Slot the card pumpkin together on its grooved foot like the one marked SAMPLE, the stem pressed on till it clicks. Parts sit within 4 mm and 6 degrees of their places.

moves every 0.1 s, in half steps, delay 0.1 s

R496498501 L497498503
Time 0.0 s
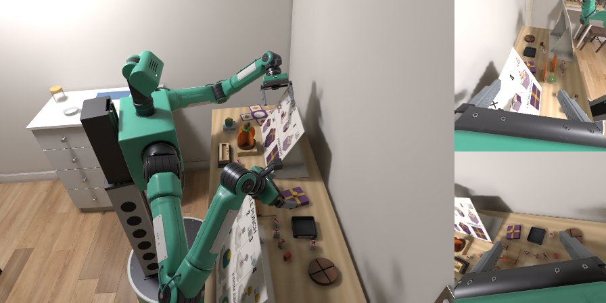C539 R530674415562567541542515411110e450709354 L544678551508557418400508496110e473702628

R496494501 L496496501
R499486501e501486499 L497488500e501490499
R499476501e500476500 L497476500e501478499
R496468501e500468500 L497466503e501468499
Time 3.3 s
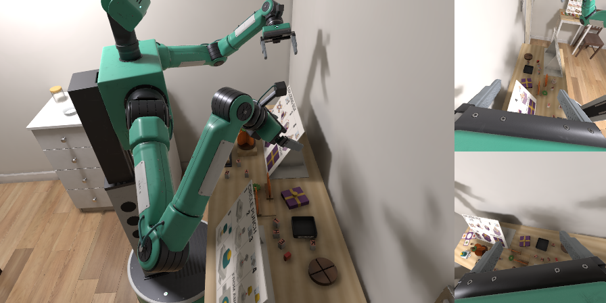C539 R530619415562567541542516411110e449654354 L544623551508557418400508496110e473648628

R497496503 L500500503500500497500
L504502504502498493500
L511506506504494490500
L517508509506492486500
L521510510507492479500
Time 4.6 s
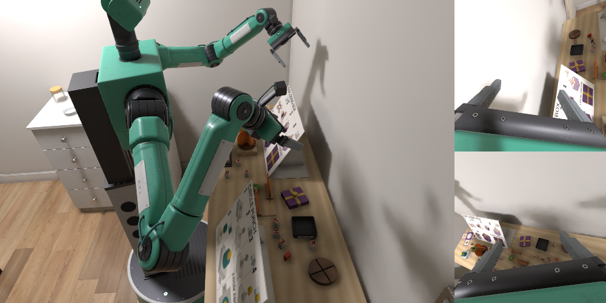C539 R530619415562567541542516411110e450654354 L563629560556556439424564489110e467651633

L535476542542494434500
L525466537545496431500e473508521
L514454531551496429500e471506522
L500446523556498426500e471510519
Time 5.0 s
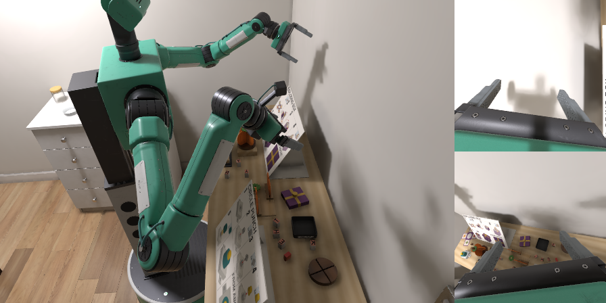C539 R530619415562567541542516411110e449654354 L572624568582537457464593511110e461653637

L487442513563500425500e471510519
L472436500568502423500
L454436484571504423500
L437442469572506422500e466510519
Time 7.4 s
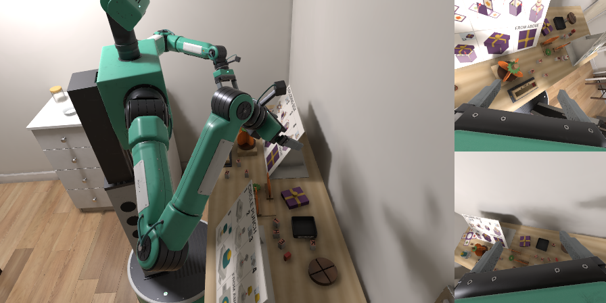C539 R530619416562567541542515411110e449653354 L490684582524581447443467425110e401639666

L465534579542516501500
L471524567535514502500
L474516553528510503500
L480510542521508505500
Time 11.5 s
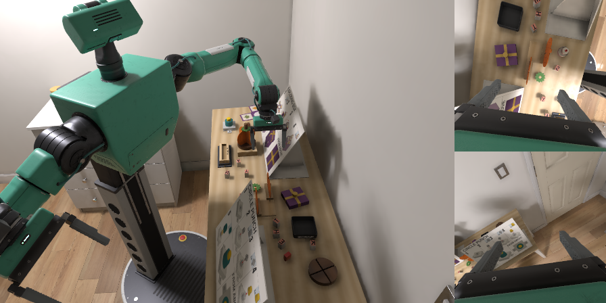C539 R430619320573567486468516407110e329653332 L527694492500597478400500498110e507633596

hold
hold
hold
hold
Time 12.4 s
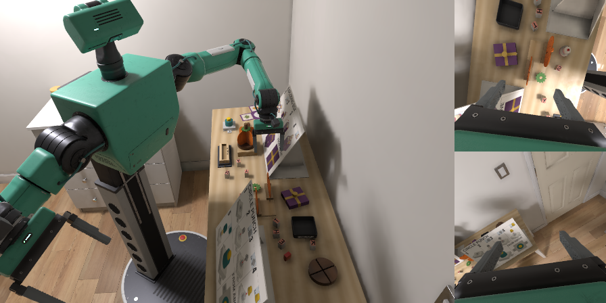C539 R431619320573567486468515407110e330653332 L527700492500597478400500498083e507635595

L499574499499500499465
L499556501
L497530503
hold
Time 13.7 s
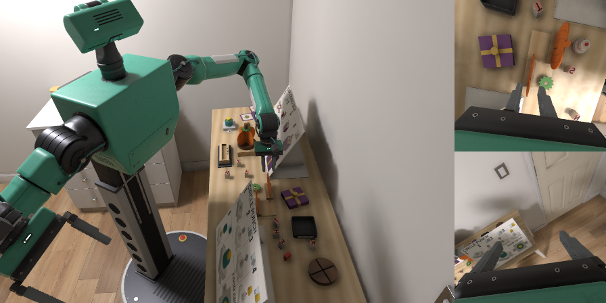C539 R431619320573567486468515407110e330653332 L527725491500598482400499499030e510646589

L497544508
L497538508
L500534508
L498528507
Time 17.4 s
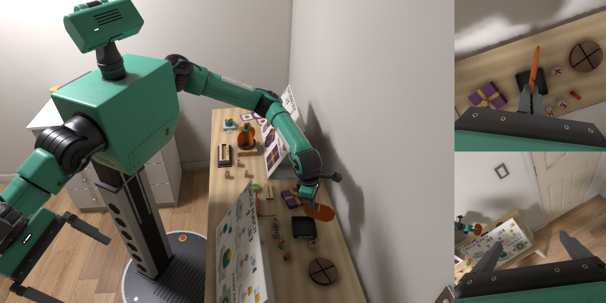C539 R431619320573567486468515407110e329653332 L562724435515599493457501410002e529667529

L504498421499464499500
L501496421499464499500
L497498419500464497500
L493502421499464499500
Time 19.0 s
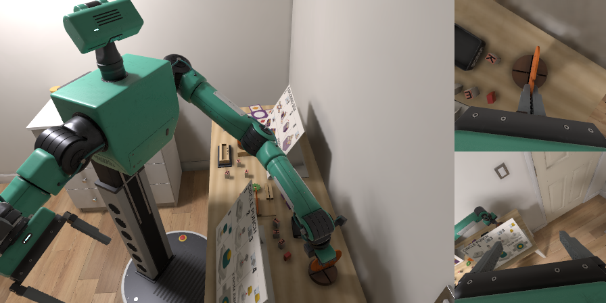C539 R431619320573567486468515407110e330653332 L559733388516598507534501406002e514666470

L497506506
L497508506
L496508504
L496510504499498499500
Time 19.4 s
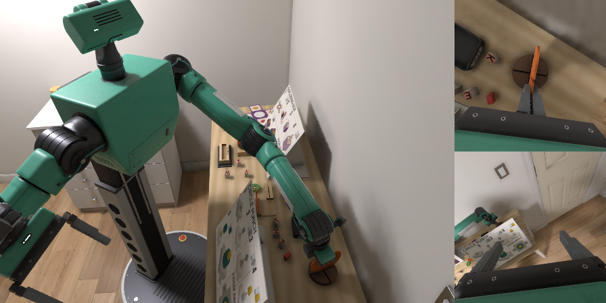C539 R431619320573567486468516407110e330653332 L558735389516598507534501406002e514667471

L497510503
L499508504
L499506504
L499508504
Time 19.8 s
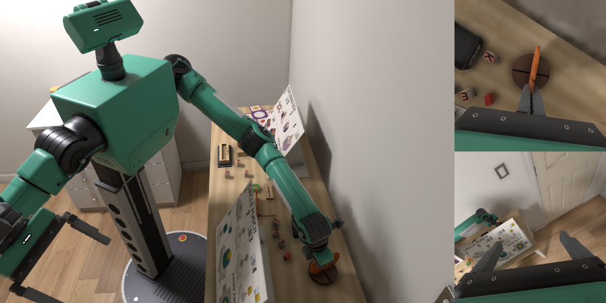C539 R431619320573567486468516407110e330653332 L558737389517598506534500406002e513668471

L500508503
hold
hold
L499500504500500500528
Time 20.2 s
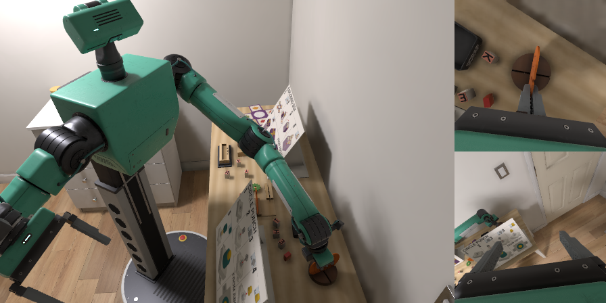C539 R430619320573567486468516407110e330653332 L558739389516598507534500406002e512668470

hold
hold
L499496501
L499484501
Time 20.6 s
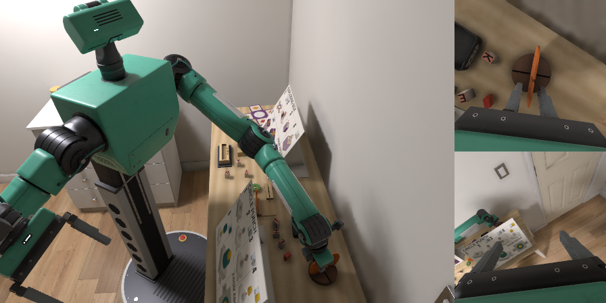C539 R431619320573567486468516407110e330653332 L558739389516598507535501406030e512668470

L499458501
L500434508500506500500
L502428523500518497500
L505440543501528496500
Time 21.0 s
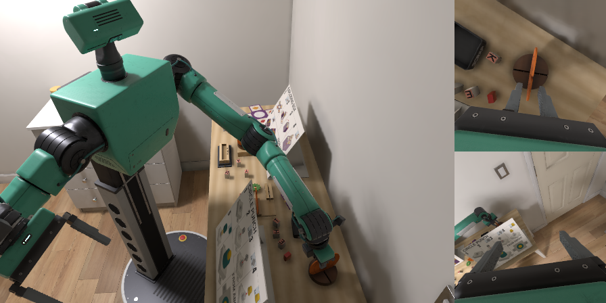C539 R431619320573567486468516407110e330653332 L558731389517598506533500406030e515666473

L505464562501534496500
L506486575501538496500
L503498581502538493500
L499500579500538494500e518516596
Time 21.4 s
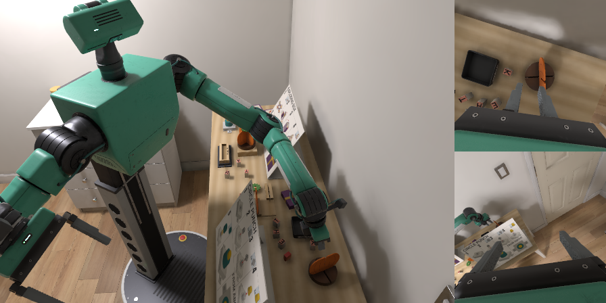C539 R431619320573567486468516407110e330653332 L559723401522598502509500400030e524667490

L496500579500538494500
L493500579500538494500
L489500578500536494500
L483502578499536496500
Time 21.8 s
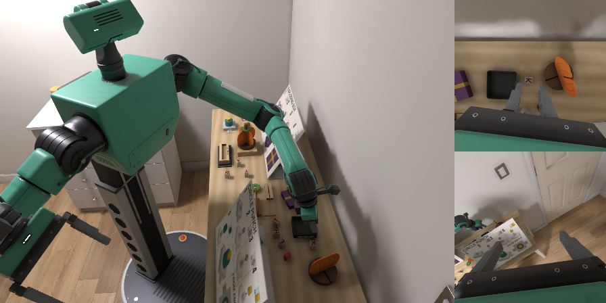C539 R431619320573567486468516407110e330653332 L559723418527596495480500402030e528669513

L479500576497538494500
L478500575497538494500
L473500573497536497500
L468500570496536496500
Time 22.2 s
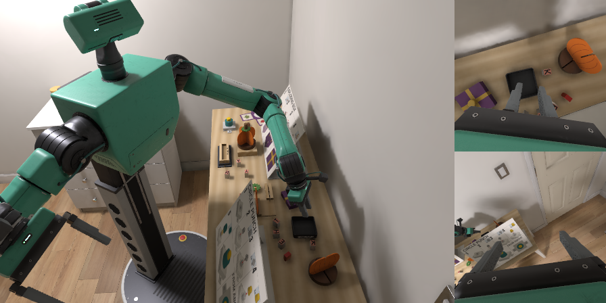C539 R431619320573567486468516407110e330654332 L555723434529595485453501412030e528668535

L464500569496538496500
L459500567496538496500
L455500566494536497500
L452500563494536497500
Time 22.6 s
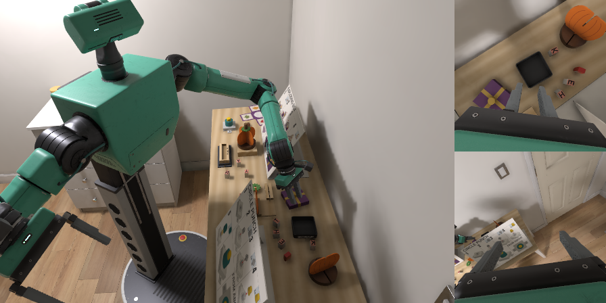C539 R431619320573567486468516407110e330654332 L548723449527593475430501429030e525664555

L450500560494538497500
L445498559494538497500
L441500554493538498500
L438500551493538498500
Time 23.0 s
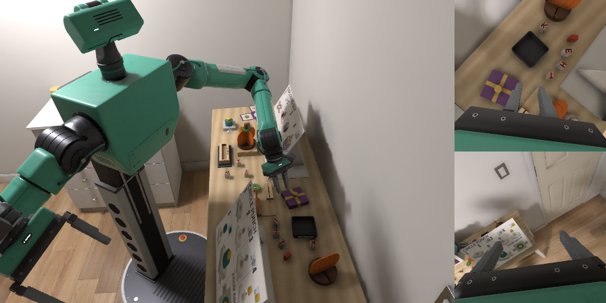C539 R431619320573567486468516407110e330653332 L537723462521591464413501451030e518657573

L436500551493536498500e471456559
L436500548493536498500
L434502544494536500500
L437508539494534500500
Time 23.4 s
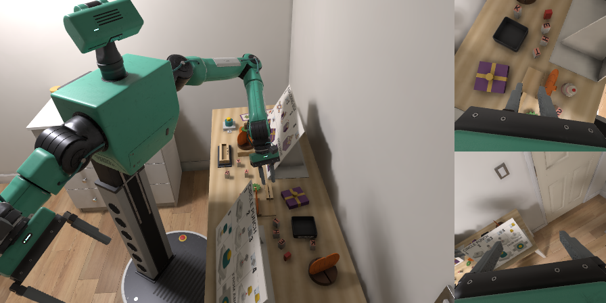C539 R431619320573567486468516407110e330653332 L524723473511589455403501478030e511648587

L450514529494528500500
L466514519496520501500
L483508511
hold
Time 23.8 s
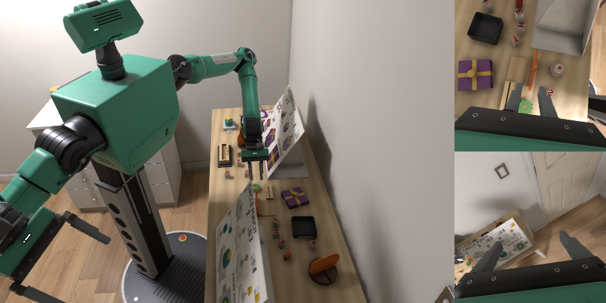C539 R431619320573567486468515407110e330653332 L513726479501587450400500499030e507644593

hold
hold
L499512493
L499528484
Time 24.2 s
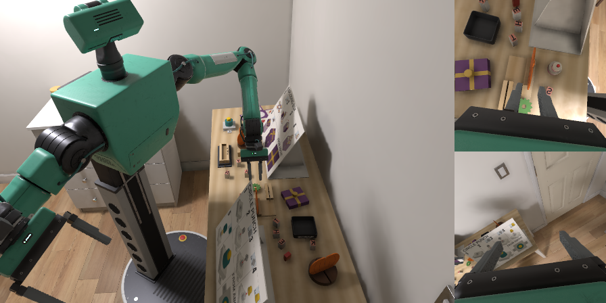C539 R431619320573567486468515407110e330653332 L512727480500587450400500499030e507644593

L499536479500498500500
L500536480
L499530484
L499526487
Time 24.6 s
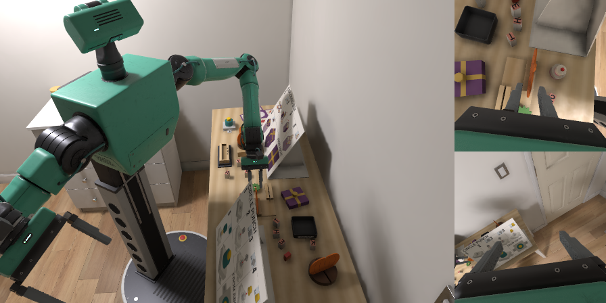C539 R431619320573567486468515407110e330653332 L513734475501587450400500498030e509650589

L497522489
L499520490
L500514494
L499508496
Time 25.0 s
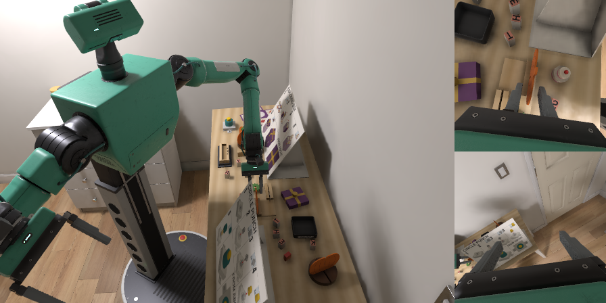C539 R431619320573567486468515407110e330653332 L512739472501587450400500498030e510655586

L499504499
hold
hold
L499498501500500500470
hold
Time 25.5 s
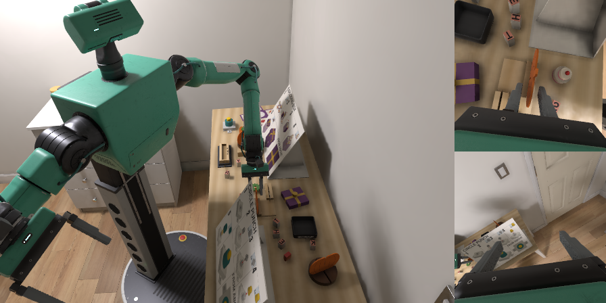C539 R431619320573567486468515407110e330653332 L512740472501587450400500498030e510656585

hold
hold
hold
hold
L500470500
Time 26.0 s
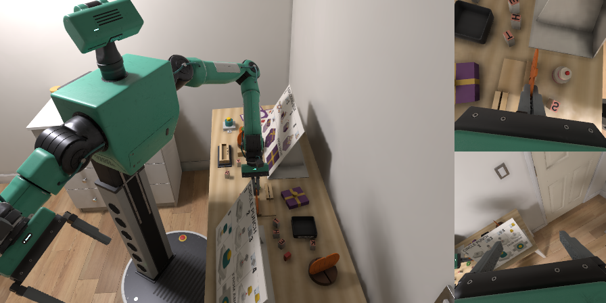C539 R431619320573567486468515407110e330653332 L512740472501587450400500498002e510656585

L504440496e508472506
L516428476500496500500e518476493
L530428454500492500500
L543440433500490500500
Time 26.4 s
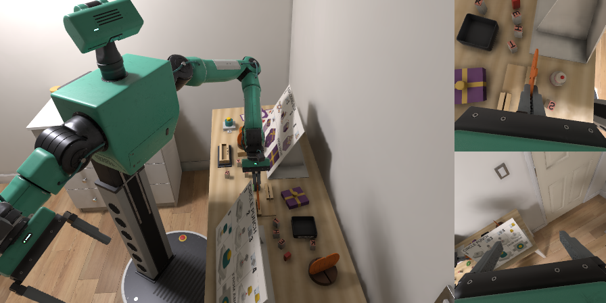C539 R431619320573567486468515407110e330653332 L514730469501587450400500497002e512652585

L552452422499490499500
L554458417499490499500
L554458420500490500500
L554460420500490500500e541510421
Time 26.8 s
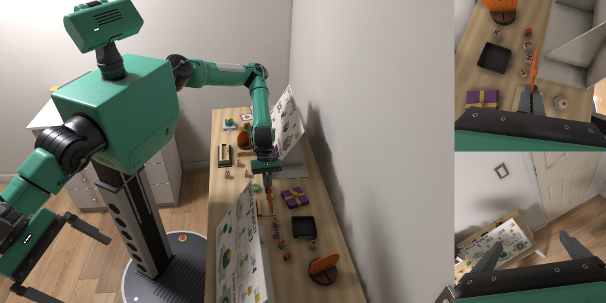C539 R431619320573567486468515407110e330653332 L525719453505587450401500489002e520656572

L555464419499490499500e539506417
L555472416499490499500
L557480415499490499500
L557488415500490497500
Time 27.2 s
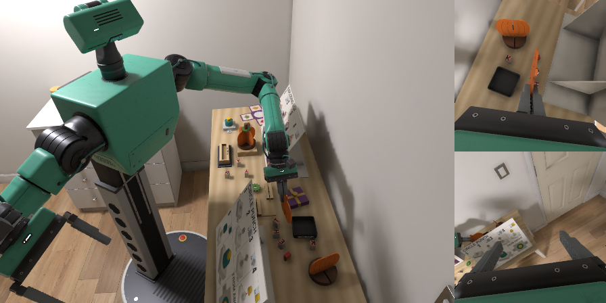C539 R431619320573567486468515407110e330653332 L537711434508587451402499482002e528658554

L557492415500490497500
L558494413499488499500
L559494415499488499500
L556498417499490499500
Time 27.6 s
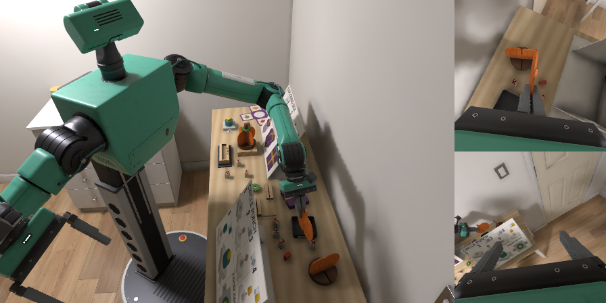C539 R431619320573567486468515407110e330653332 L549710414512587452403500474002e532661534

L552506424499492499500e504496410
L539524445500492497500
L525534471500494497500
L510526490
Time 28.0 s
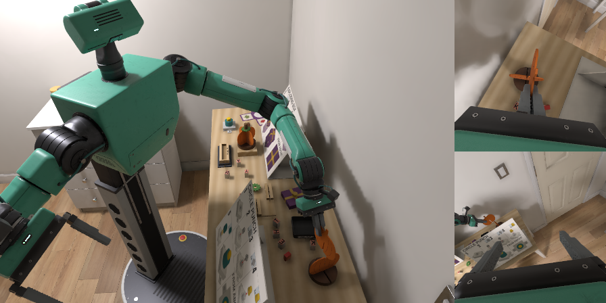C539 R431619320573567486468516407110e330653332 L560712398516587453405500468002e532660515

hold
hold
hold
L500502506500498500500
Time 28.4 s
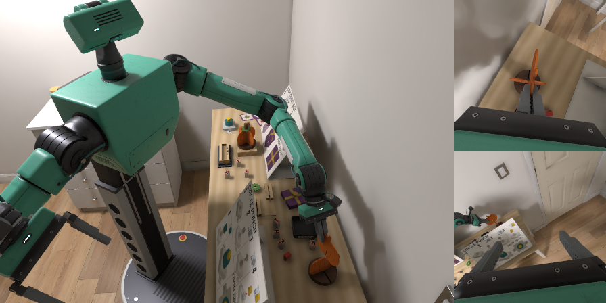C539 R431619320573567486468515407110e330653332 L561715396517587453406500467002e532662513

L501506507500496500500
L500510506
L500512503499498499500
L500516503
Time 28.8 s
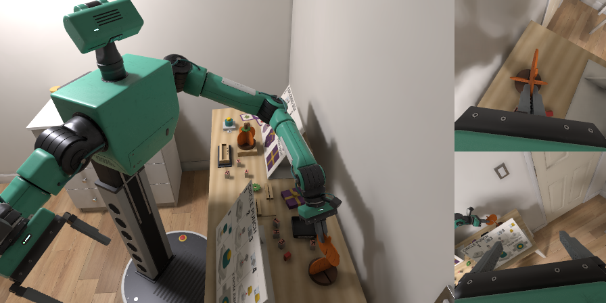C539 R431619320573567486468516407110e329653332 L561717396518587453406500465002e531663513

L499520504
L497522503
L499522501
L500524503
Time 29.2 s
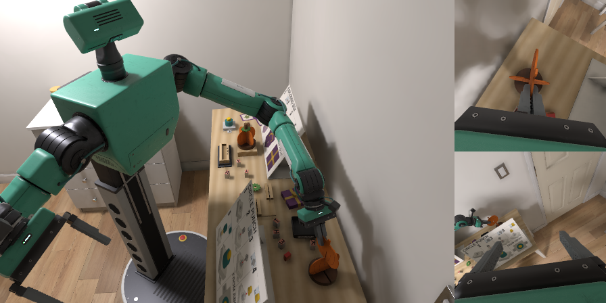C539 R431619320573567486468516407110e330653332 L561721396518586453406501465002e530665513

L500526503
L499526504
L499526504
L497524503
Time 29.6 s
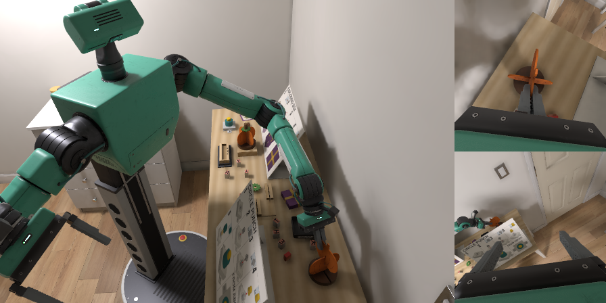C539 R431619320573567486468516407110e330653332 L562727397518586453406501465002e529667512

L497522500
L499518501
L500518503
L499516504
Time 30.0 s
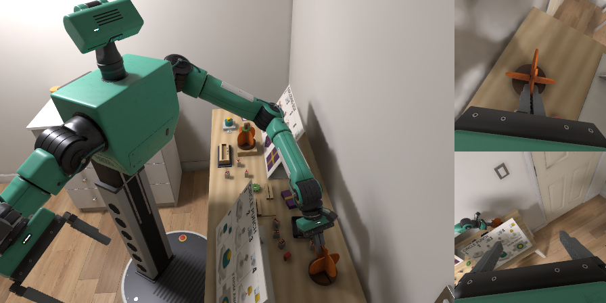C539 R431619320573567486468516407110e330653332 L561733396518586453406501465002e528669511

L497512503
L499506501
hold
hold
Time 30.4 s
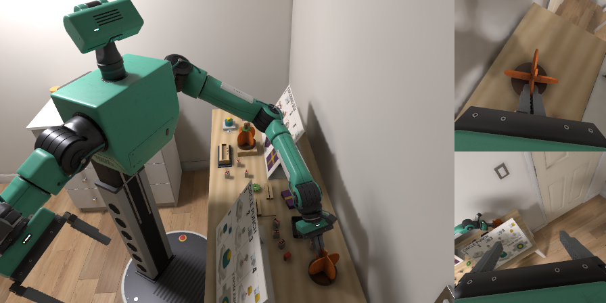C539 R431619320573567486468516407110e330653332 L561736396518586453406501465002e527671511

hold
hold
hold
L500496503
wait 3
L499498504
L499500504500502500500
